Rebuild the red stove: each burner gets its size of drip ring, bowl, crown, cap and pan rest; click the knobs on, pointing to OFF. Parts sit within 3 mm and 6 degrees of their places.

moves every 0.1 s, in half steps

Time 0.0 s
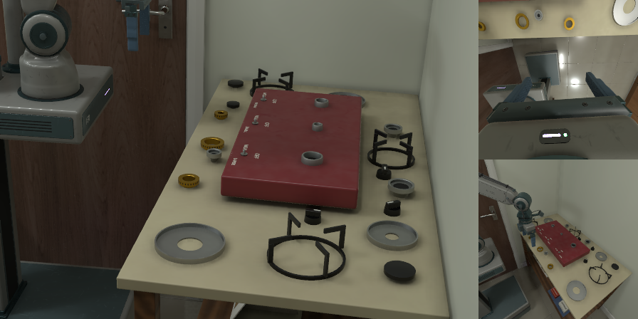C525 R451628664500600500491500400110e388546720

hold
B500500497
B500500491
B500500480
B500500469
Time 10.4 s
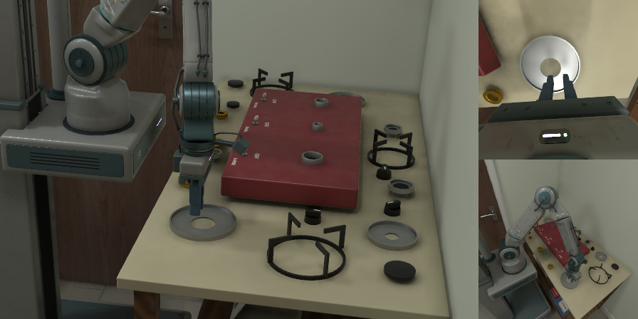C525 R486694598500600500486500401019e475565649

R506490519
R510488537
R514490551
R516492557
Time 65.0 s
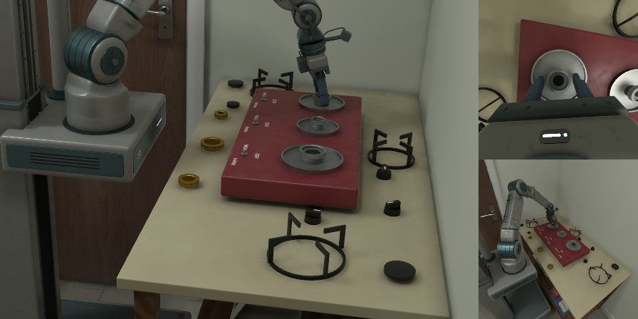C525 R560684736525597503511500401058e475575725

R500492500
R500478500
R486468502500500502500e478486500
R464464506500500504500
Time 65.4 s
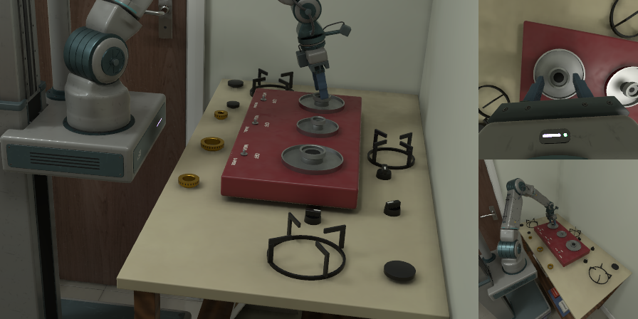C525 R558680736524597503511500401058e473573724

R437470511499500506500
R413480514499500508500
R399494515499500510500
R393502516499500512500
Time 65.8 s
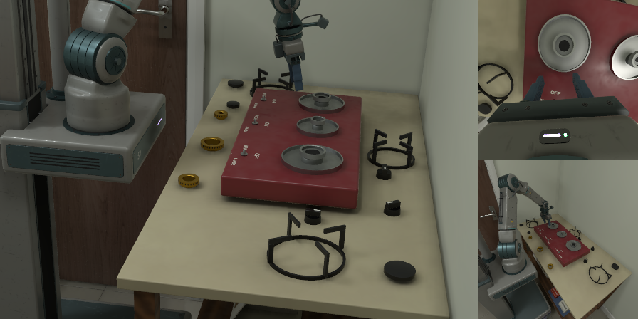C525 R540676739518598502511500401058e462566723

R393506518499500512493
R393510518499500512500
R395514516497500512500e452482499
R395520516497500512500e454486503
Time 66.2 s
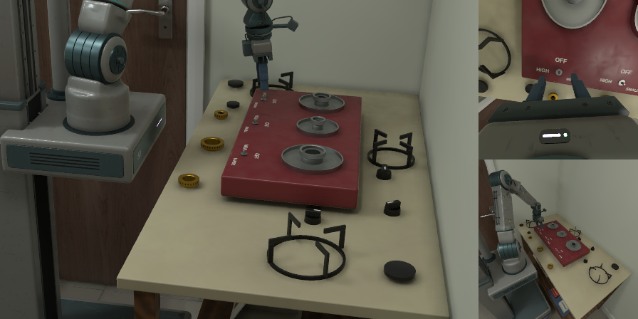C525 R518679742510599501511500401051e452561722

R397524517499500510500e460488502
R399532515499500510500e468490502
R411540514499500510500e481498508
R427548512499500510500e496508517
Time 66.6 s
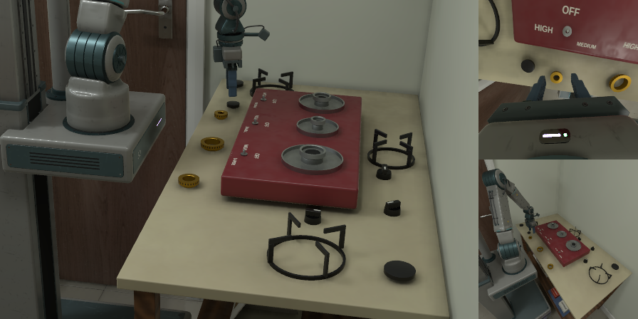C525 R499686745504600500511500401051e445559723

R453548507499500508500e508514521
R478542502e516518520
R494528501e516514514
R498514500500500502500e509508507
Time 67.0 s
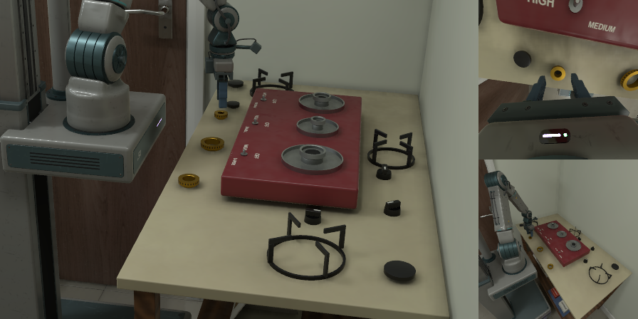C525 R494693745501600500511500401051e447562727

Re504502502
hold
R502500500
hold
hold
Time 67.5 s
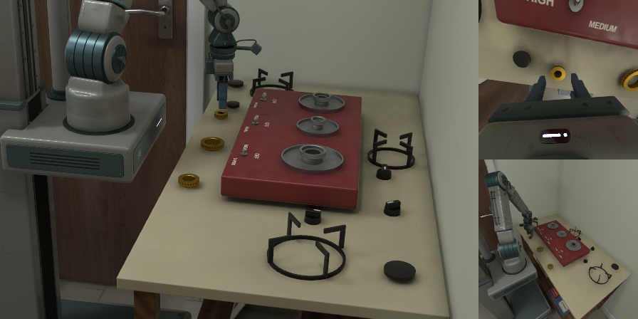C525 R494694745500600500511500401051e448563727

hold
R500514500
R500530500
R500540500
R500538500
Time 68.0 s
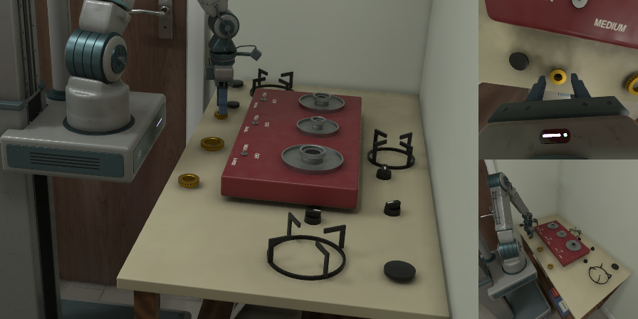C525 R494699745500600499511499401051e451565729

R498524500
R500510500
hold
R500500500
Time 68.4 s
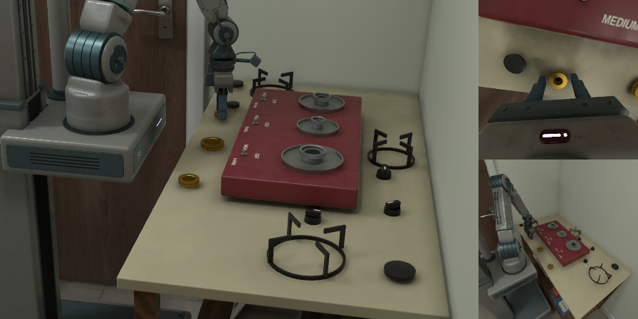C525 R494702745500600500511500401051e453567731

R500500500502500500460
R500500500502500500460
R500498500500500500460
R500500500500500500490
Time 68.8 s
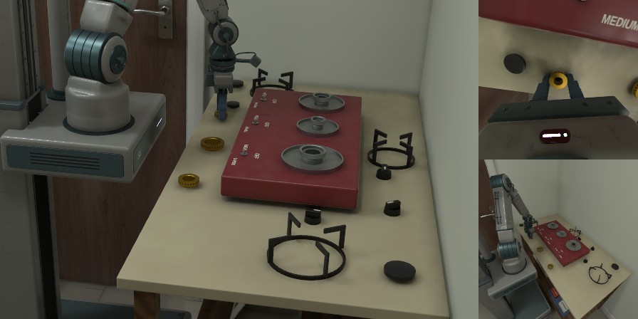C525 R494702746500600500511500401035e453567730

R500498500500500500490
R500484498500500500490
R504468498
R511448489
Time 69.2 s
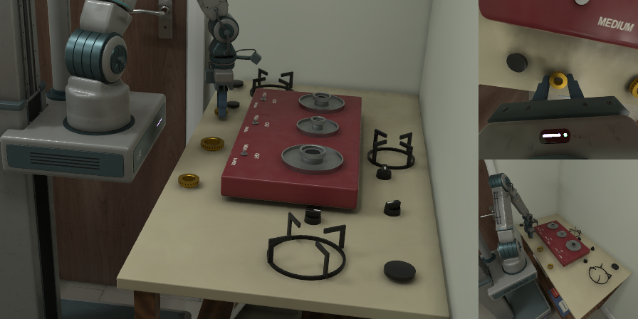C525 R494699745500600500511500401035e451565729

R526434477
R544426461e483470458
R557428449e493476458
R568436440
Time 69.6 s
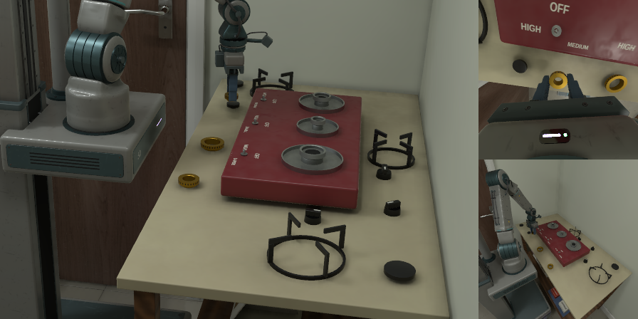C525 R502685739500600500511500401035e448559721

R573444436
R577452431
R577456431
R579462431
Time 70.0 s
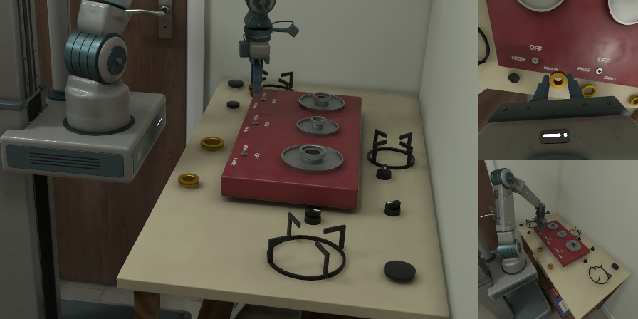C525 R516675727500600500511500401035e453557713

R581466429
R581470429
R581472429e547518493
R583478428
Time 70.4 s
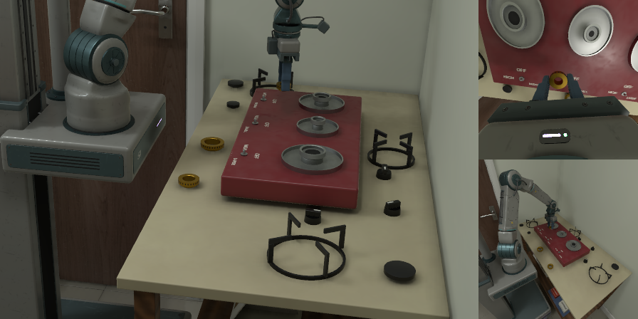C525 R535668711500600500511500401035e462560710

R583484428
R577492431
R564500441
R542514463
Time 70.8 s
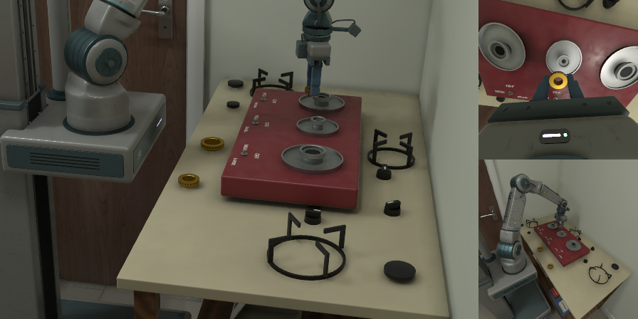C525 R551666697500600501511501401035e474565707

R522524481
R507518493
R502506498
R498500500
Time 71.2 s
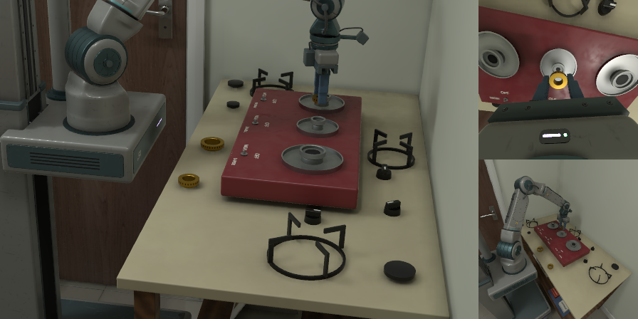C525 R554669695500600500511500401035e478568707

hold
hold
R500500500
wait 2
R500516500
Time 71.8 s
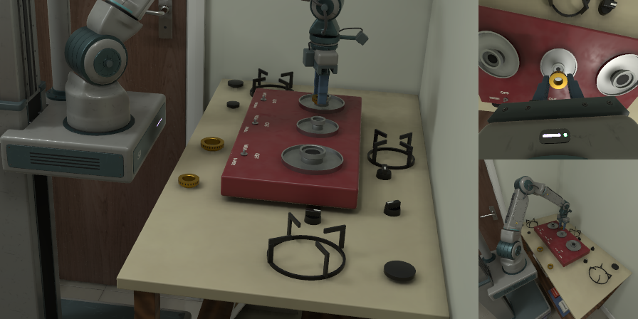C525 R553669695500600500511500401035e478568707

R500532500
R500544500
R500544500
R500538498
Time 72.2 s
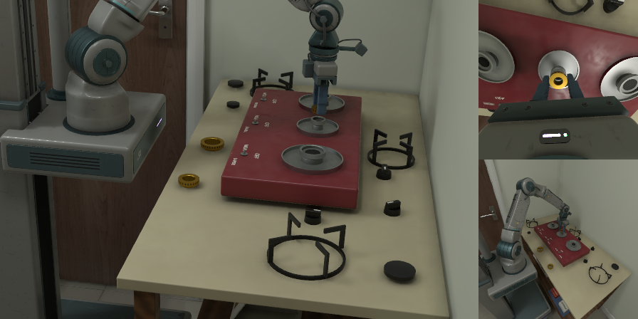C525 R553677695500600500511500401035e481570708

R500528500
R500514500
hold
hold
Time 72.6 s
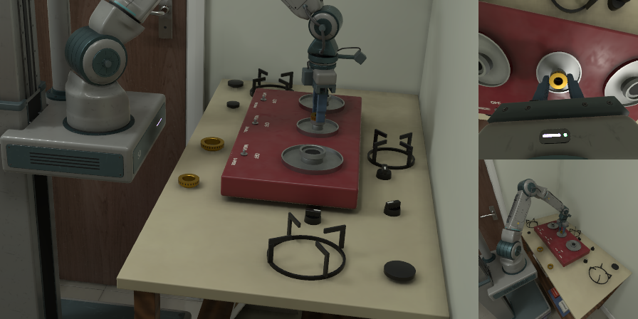C525 R553681695500600500511500401035e483572708

R500502500500500500512
hold
R500500500
hold
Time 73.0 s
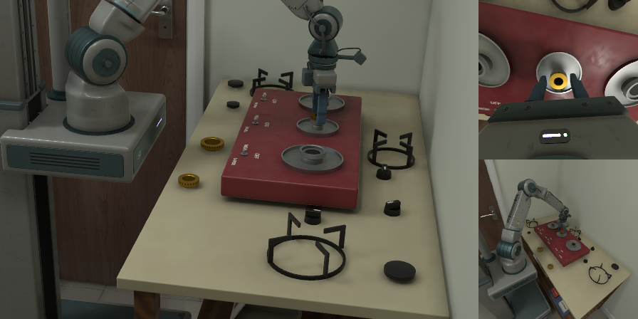C525 R554681695500600500511500401047e483572708

R500490498
R498476498
R480468500498500502526e474482505
R448470504e456468505
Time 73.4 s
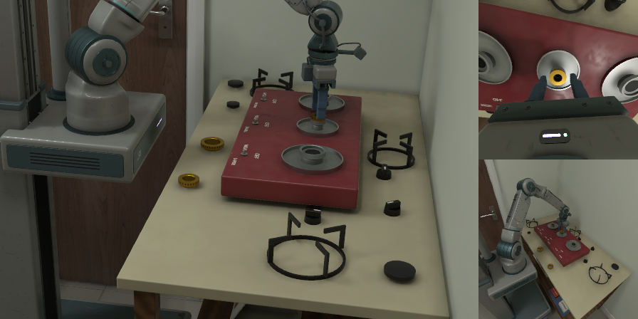C525 R552677694500600500511500401053e480570708

R416480507500500504500e442458500
R394490506501500506500
R386502505499500508500
R384510507499500508500
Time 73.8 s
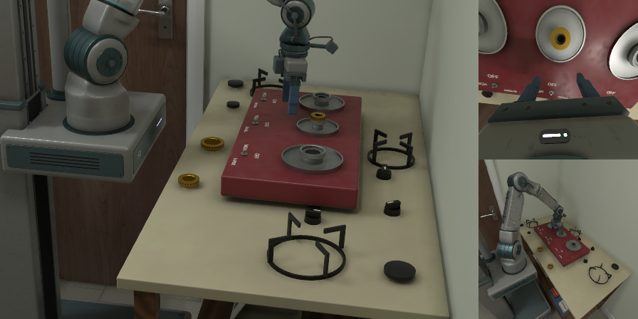C525 R532675695496600500511500401073e467561707

R384514507499500506500
R384518505499500506500
R386526505499500508500
R390534506499500508500e463484492
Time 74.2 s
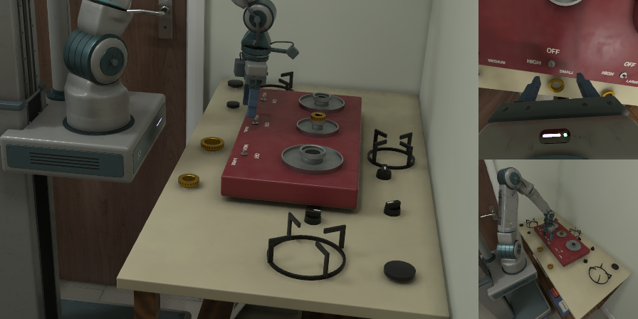C525 R509679696492600499511500401073e456554703

R400542505501500506500e478492500
R414550506501500506500
R440552503
R472548501498500504500
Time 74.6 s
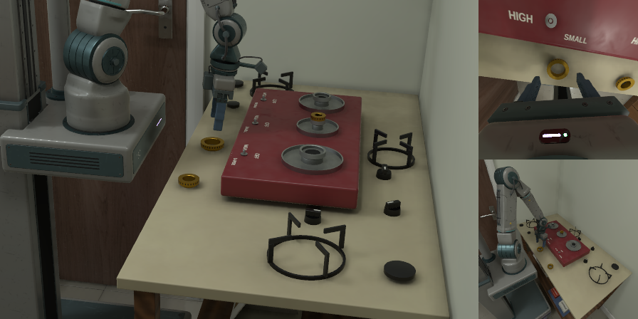C525 R491689697488599499511500401073e455554704

R492534499
R500518500
hold
hold
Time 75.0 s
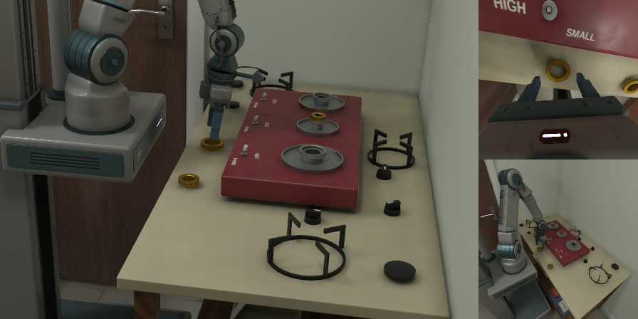C525 R490694697487599498511500401073e459557706

hold
hold
R500514500
R500530500
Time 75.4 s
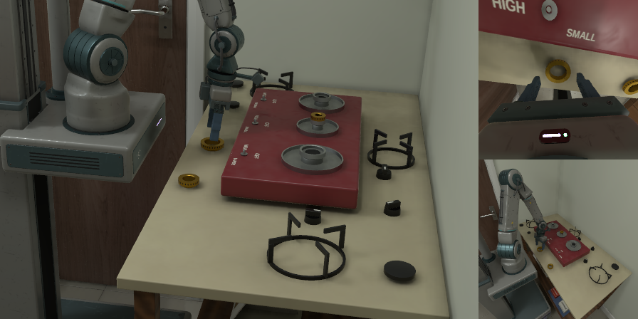C525 R490695697487599498511500401073e460557706

R500538500
R500536500
R498524498
R500512500
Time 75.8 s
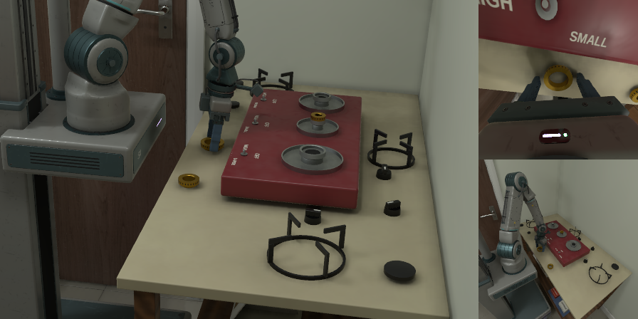C525 R490702697487599498511500401073e467561708

hold
R500500500
R500498498500500500460
R500498498500500500460
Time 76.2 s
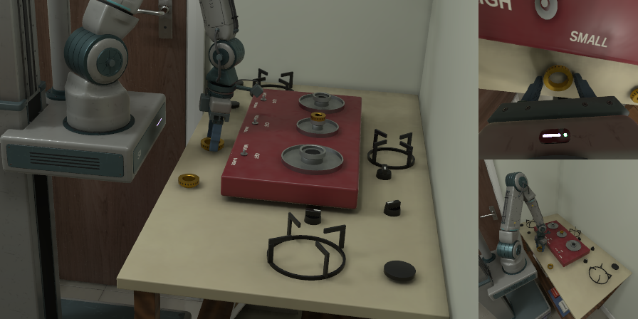C525 R490702697487599498511500401056e467561708

R500500500500500500460
R500500500500500500490
R500498500500500500490
R500486500500500500490
R500468500
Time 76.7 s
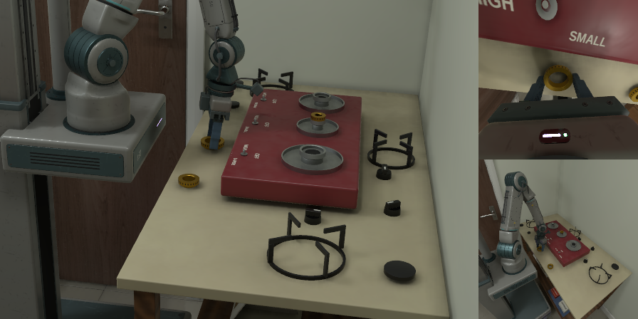C525 R490700697487599498511500401056e466561708

R504444498
R511426491
R531422472
R553430454
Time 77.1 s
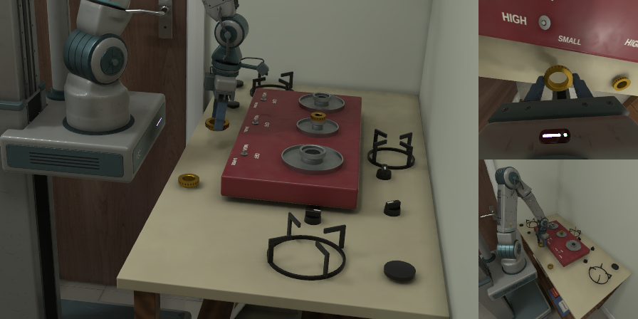C525 R494685694487599499511500401056e455554703

R570440442
R575448435e517504486
R577456433
R579462431
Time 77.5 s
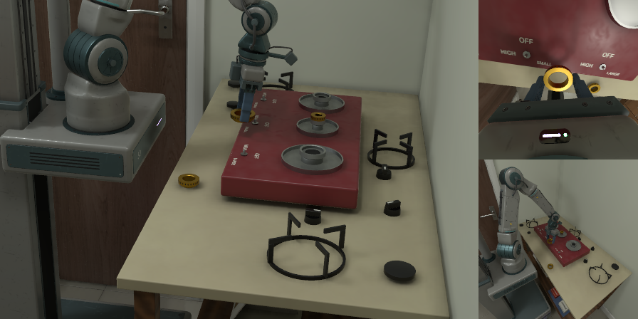C525 R510675681487599498511500401056e457554699

R581466431
R581468431
R583470430
R583472428
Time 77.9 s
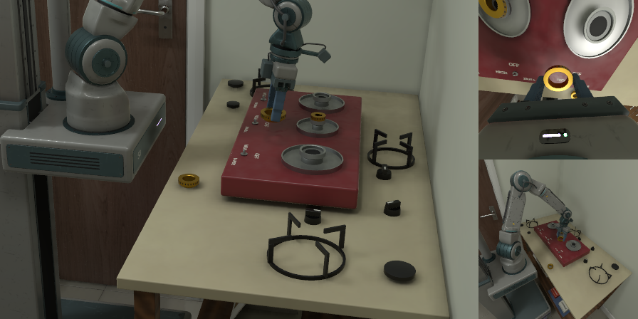C525 R527669666487599499511500401056e468558696

R582476426e565536487
R581482429
R575490435
R566498442
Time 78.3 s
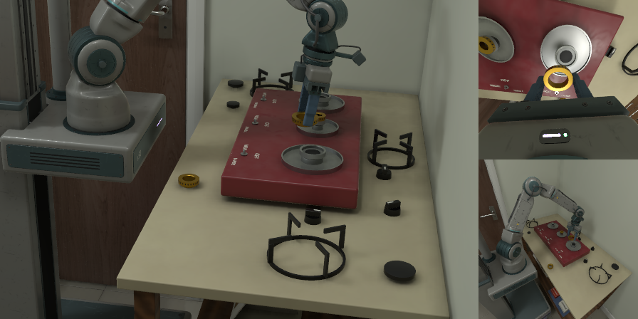C525 R543666652487599498511500401056e481566692

R544512461
R522524481
R506520495
hold
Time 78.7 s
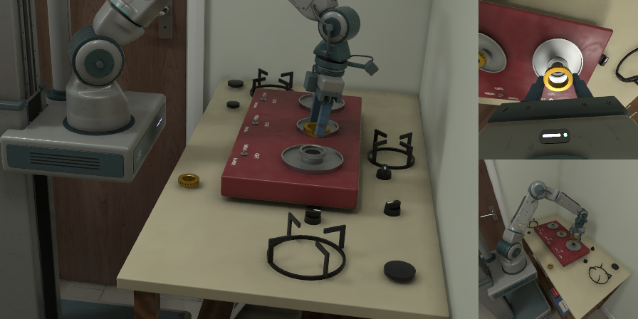C525 R548669649487599498511500401056e488571689

hold
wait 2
R498514500
R496532500
R494544501
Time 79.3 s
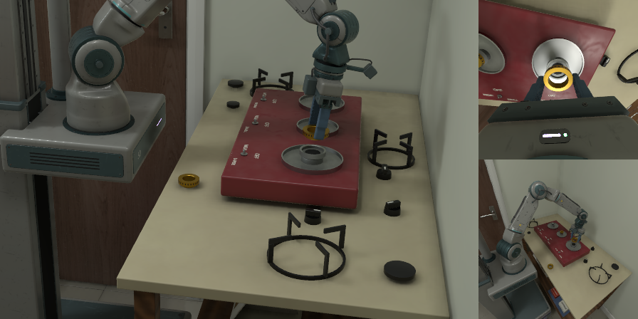C525 R547672649487599498511500401056e489572689

R494544501
R496536500
R498528500
R500514500
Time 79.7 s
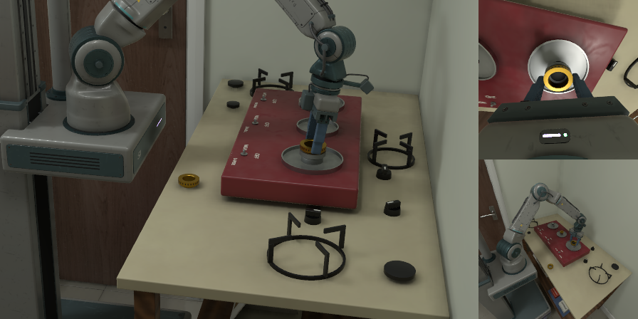C525 R547680649487599498511500401056e492574689

hold
hold
R500502500500500500513
hold
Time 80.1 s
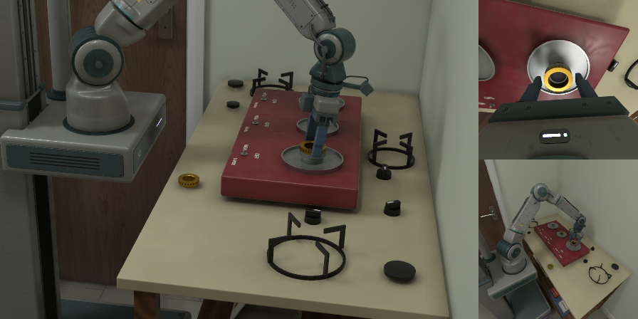C525 R546681649487599498511500401069e492575689

hold
hold
R500492500e499500506
R500478500e493494507
R484470500500502502500
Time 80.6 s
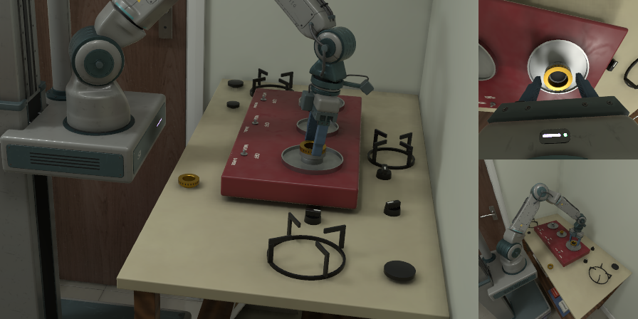C525 R547679649487599498511500401069e491574690

R456470499500504502500
R425478496500508504500
R405488496500510504500
R395498498501510506493
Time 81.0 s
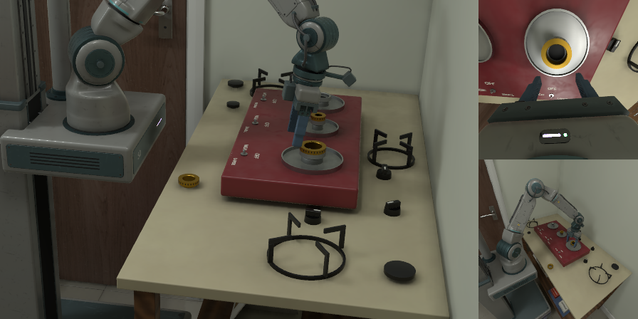C525 R533675648485599499506500400069e483567690

R391504498499510506500e450464504
R391508498499512506500e454468503
R391512498501512506500e455472497
R393518496501510506500
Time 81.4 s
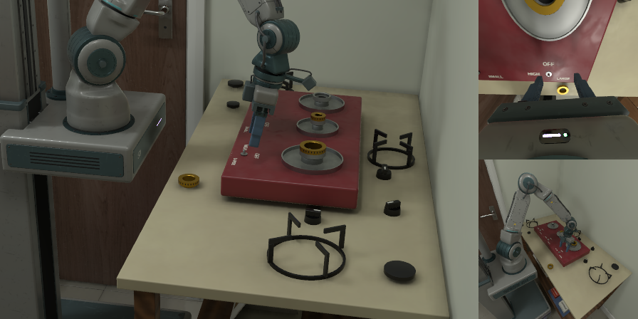C525 R511676648482598500498500400062e472559690

R395522496501510506500
R397526497501510506500
R397532497501512506500
R407540498501510506500
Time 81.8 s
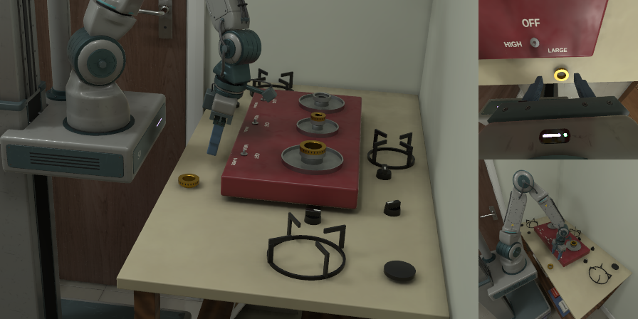C525 R490682646478598502491500400062e466556686

R425548498501510506500
R452548499
R476542499500504502500e542522493
R492530499e534518498
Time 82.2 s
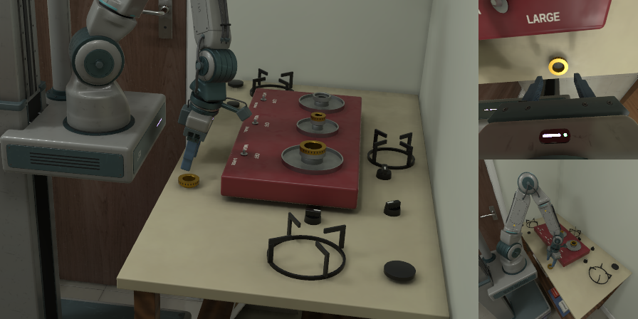C525 R478691646476597504486500401062e472559683

R500516500e518512498
Re504502500
R500500500
hold
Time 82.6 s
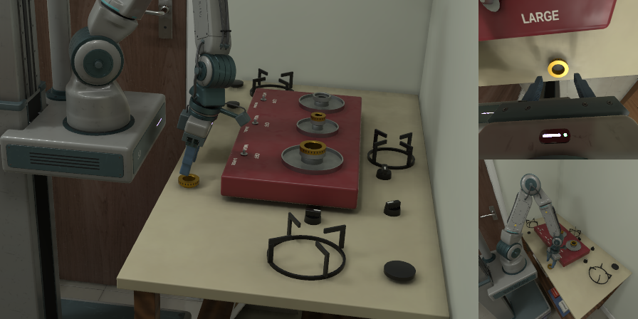C525 R478693646476597504486500401062e474560683

hold
R500514498
R502528498
R502538498
